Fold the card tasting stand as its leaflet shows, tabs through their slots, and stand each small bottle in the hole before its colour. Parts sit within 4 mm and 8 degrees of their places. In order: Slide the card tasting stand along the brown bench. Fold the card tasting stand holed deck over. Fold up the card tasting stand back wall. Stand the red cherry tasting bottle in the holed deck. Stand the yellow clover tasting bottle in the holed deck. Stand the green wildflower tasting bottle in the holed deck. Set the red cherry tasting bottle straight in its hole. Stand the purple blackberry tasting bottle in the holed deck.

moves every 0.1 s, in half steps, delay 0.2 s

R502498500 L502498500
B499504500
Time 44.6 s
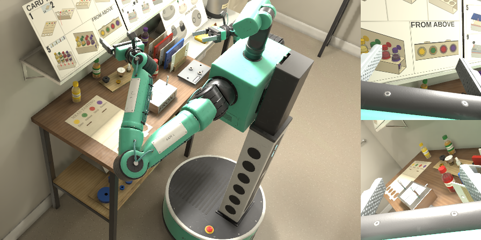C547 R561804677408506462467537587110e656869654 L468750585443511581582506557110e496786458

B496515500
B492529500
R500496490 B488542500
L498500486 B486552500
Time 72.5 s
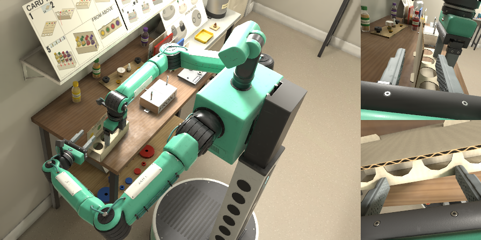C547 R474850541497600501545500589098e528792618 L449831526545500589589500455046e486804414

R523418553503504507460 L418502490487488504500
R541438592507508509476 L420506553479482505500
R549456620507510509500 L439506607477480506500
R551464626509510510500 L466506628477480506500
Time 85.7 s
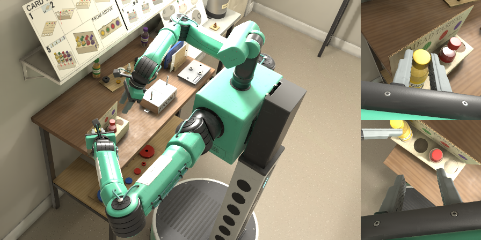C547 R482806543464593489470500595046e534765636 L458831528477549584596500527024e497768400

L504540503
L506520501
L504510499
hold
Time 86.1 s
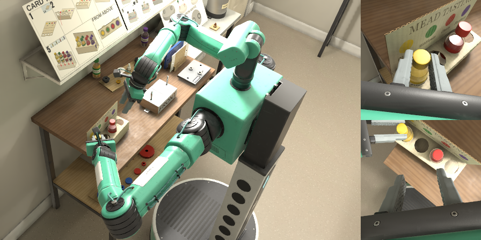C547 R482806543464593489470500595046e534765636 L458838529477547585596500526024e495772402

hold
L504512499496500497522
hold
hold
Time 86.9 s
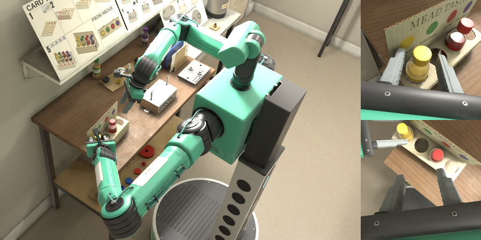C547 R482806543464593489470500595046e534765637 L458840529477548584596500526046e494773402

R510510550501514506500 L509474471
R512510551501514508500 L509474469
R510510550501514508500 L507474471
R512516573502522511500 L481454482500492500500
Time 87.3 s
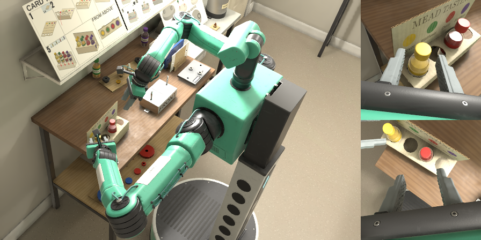C547 R483808552459591492478498598046e539766644 L459835523476549584596500527046e499764400

R514524606504530515500 L445430501498482500500
R519530629505536517500 L427424536498476498500e478520508
R517530637505538519500 L431440571498474498500e446582521
R514532632505538519500 L450466603498474498500
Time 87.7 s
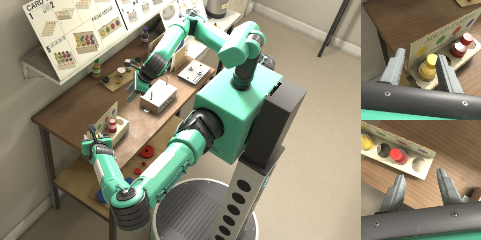C547 R486813572450587503498495600046e549769657 L450824523468550581593499537046e499758400

R512532630505536517500 L472488617498476500500
R512532632505536517500 L493502627498478500500
R512532634505538519500 L506508629498478500500
R510532634505538519500e573526545 L512510630500478500500
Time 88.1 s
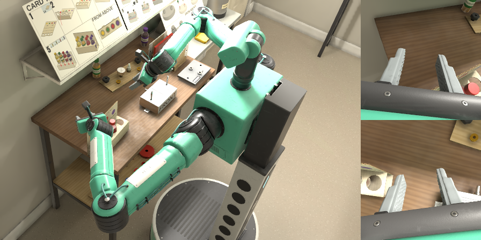C547 R488820600442579520525494597046e565774671 L442820546456552573586499552046e480786414

R506532633505536519500e569524536 L517510629500478500500
R501530634505536519500e566526531 L519510629498478500500e440600674
R497530633505538519500e560530527 L521510629498478500500
R495526623504530515500e553520521 L520512621498480500500
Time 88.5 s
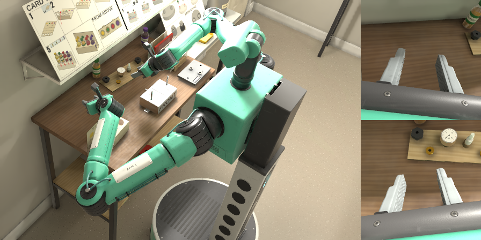C547 R488827628440570538551497586046e580780679 L445823572446553565576498564046e465811446

R494522608503518509500 L521518605498482500500
R491516598501510506500 L520520595498484500500e473490625
R486514603 L522526597498484498500e455428622
R485514611 L517528602498482500500e459412631
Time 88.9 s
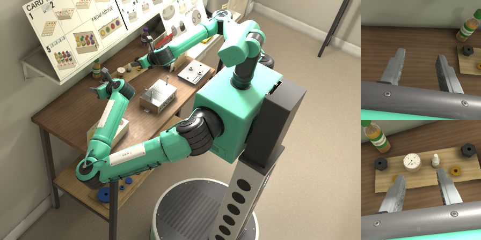C547 R487832652441565549564500577046e591783683 L449827595438555557567499574046e460819477

R485512621 L518532611498480500500e485440646
R489510626 L517530616498478498500e511468652
R499504628 L514520620499478496500e522458654
R511502628 L510510621498480498500e528428655
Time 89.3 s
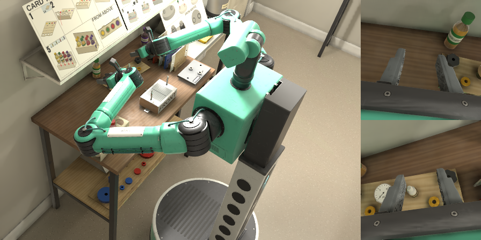C547 R483835677441565549564500577046e601783685 L452834618431556546555499583046e457806506

R530498623 L490504618498482498500e536408646
R549496618 L469502610498482498500e546408632
R565496604 L471500572498488498500e538438586
R572496591 L487498528
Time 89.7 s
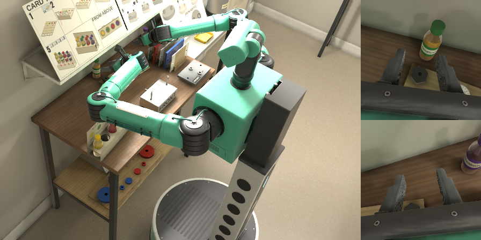C547 R488836703441565549564500577046e612781687 L449836643425557535543500590046e464789536

R564494568
R549496547
R528498527
hold
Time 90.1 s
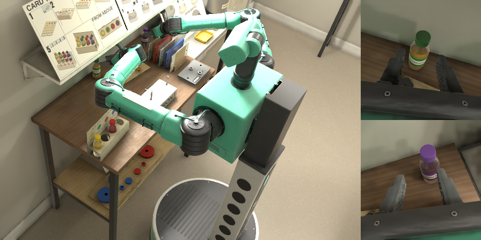C547 R501835719441564549564500577046e625780687 L448836647425557533541500591046e467785540

R502498498
hold
hold
hold
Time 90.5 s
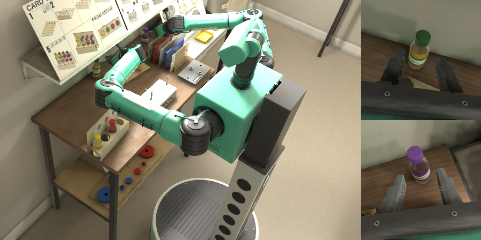C547 R503836720441564549564500577046e627780687 L448836647425558533541500591046e466786540

hold
R499496496 L499496494
L497496493
R499496494
hold
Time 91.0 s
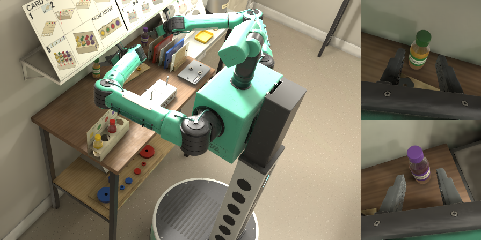C547 R502835720441564549564500577046e627780687 L448836647425558533541500591046e466785540

hold
L478508510
L456516521
L450518522
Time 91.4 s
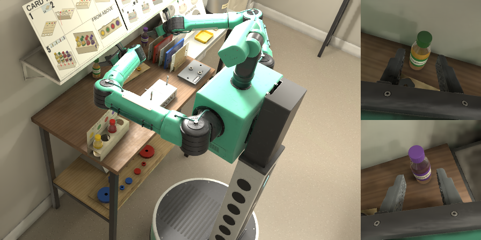C547 R502835720441564549564500577046e626780687 L446836648425557533541500591046e467786540

L460512518
L478504508
hold
hold
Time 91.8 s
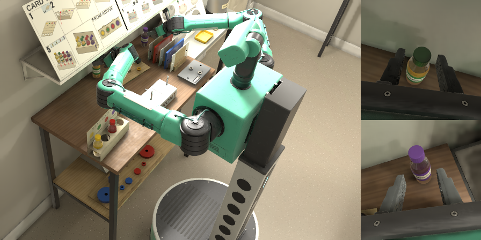C547 R502836720441564549564500577046e626780687 L437840652425558533541500591046e469788543

R500496498 L501496496502500500460
L498498498502500500460
L500498498500500500460
L501498496500500500476
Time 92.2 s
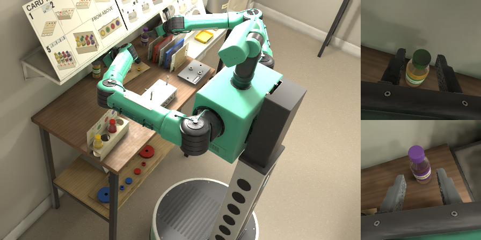C547 R502835720441564549564500577046e626780687 L437839652425557534541500591024e468788543

L501496496
L496484487
L488470474500498500500
L478470441500490500500
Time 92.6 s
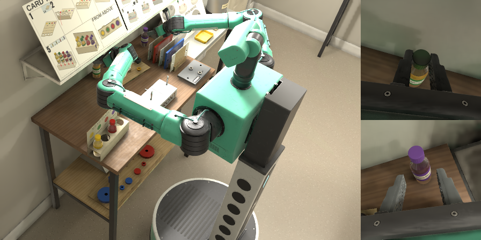C547 R502835720441564549564500577046e626780687 L437839651425557534541500591024e468787542

L471480410500484500500e465488443
L479490383500480500500e458488424
L498492372500480500500e461490422
Re492496501 L528494373500480500500
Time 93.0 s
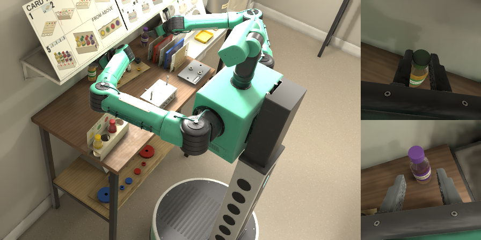C547 R502835720441564549564500577046e626780687 L432834635423558526532500595024e460784530

L553492381500482500500
L569486390500482500500e482476452
L577478393500482500500e488430476
L572462397500480500500e496392489
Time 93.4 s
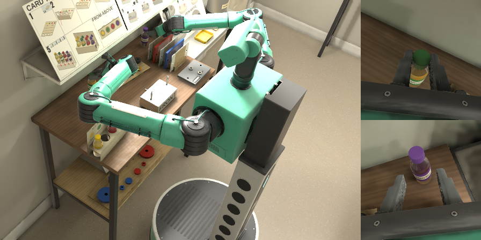C547 R502835720441564549564500577046e626779687 L441833610420558517520500598024e454782516

L563448395498478500500e505372495
L540426399498476500500e507382481
L520410406500476500500e512388467
L511400411500478500500e516392454
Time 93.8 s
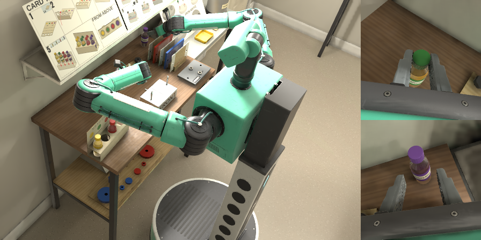C547 R502835720441564549564500577046e626779688 L453823589418557505506500600024e454758512

L511396413500478500500e530372452
L519398410500480500500e537378448
L530406408500480500500e544386445
L542430398500478500500e542408446
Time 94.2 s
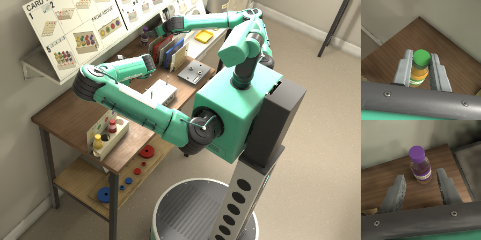C547 R502835720441564549564500577046e626779688 L456802571418557493492500600024e459733501

L547460390500478500500e540426454
L544514394500478500500e517470474
L539562405500480500500e490516498
L526596421498480500500e472550524
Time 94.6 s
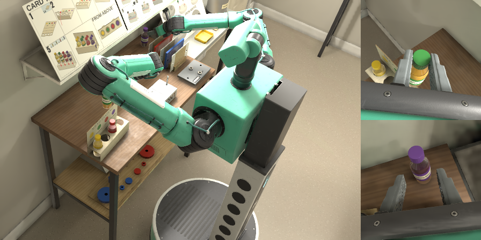C547 R503835720441564549564500577046e626779688 L465795550420557482477499597024e466718491

L514606440498482500500e466564535
L500598462500486500500e468564533
L489578480500492500500e476554524
L491544490
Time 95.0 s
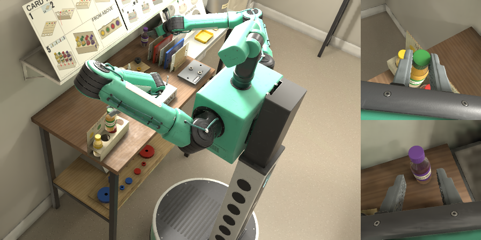C547 R502836720441564549564500577046e626779688 L467815538423557472466500594024e460730496

L497516495
hold
hold
R475504514 L491510503
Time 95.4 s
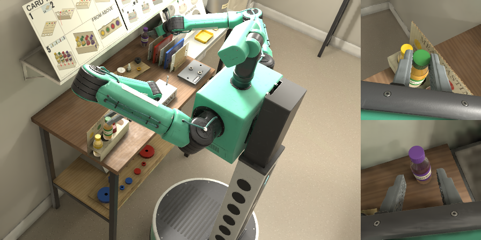C547 R502835720441564549564500577046e626779688 L466821537423557471464500593024e458734498

R452508530 L481524507
R448512534 L483536505
R461512526 L494542501
R482504513 L502552498e489538527
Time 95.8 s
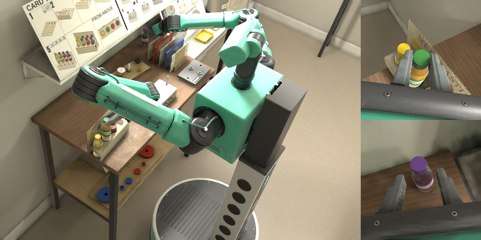C547 R495837725441565549564500577046e618780687 L463826538423557470464500593024e457737499

L505562497e489544531
L503554496e492540525
R500496498 L502540498e493530517
L500520498
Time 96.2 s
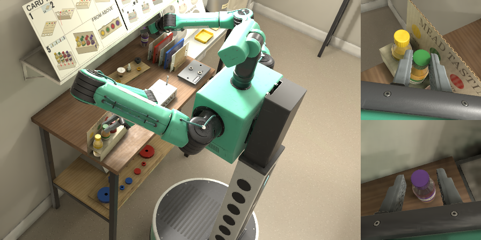C547 R493838727441564549564500577046e616781687 L463837538423557471465500594024e455746505

hold
hold
hold
hold
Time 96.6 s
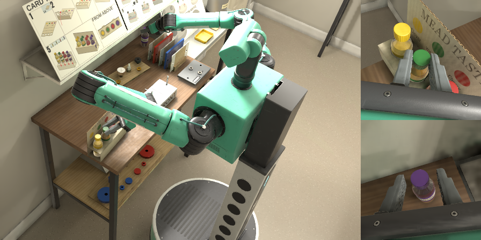C547 R493838727441564549564500577046e615781687 L463839538423556470464500593024e455747506

hold
R498496498500500500460 L500512498503500496515
R498498498500500500460
R500498498500500500460
hold
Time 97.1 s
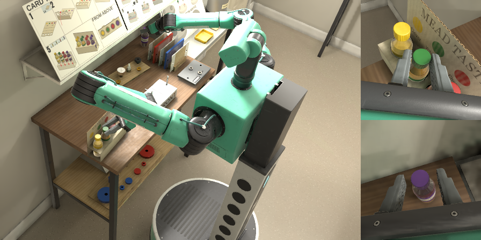C547 R492838727441564549564500577046e615781687 L463840538423557471464500593039e455748506

R503494496
L503496496
R500496498502500500469
R500498498
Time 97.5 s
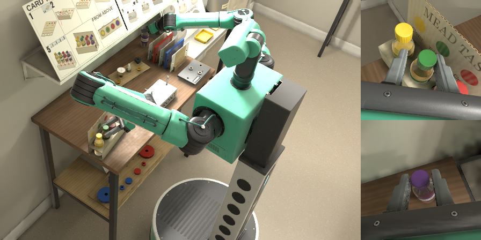C547 R493838727441564549564501577024e615781687 L463840538423557471464500593039e455748506

R496492489 L504482499
R486480473e484492499 L510454502
R469472446e468486499 L508422503500502498500
R449476416502496502500 L500400502501508494500e520422443
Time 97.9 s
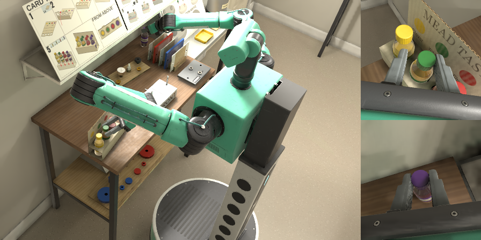C547 R491837725441564549564500577024e615780687 L464836539424558471464500593039e455745504

R435486394505492505500 L477400492502514488500
R427490382509490510500 L445412478503522484500
R425496382510488512500 L420438460503524480500
R419494383510486514500e432528482 L410458442503526480500e532506299
